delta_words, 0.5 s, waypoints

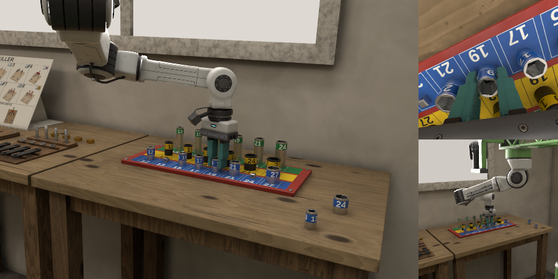R 37 331 1094, 0 100 -1, -76 0 65, 26. Base. Camera 356, 1 24 97, 100 -4 0

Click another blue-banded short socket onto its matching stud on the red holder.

R up 10 ccw 1 open 15 B500500500
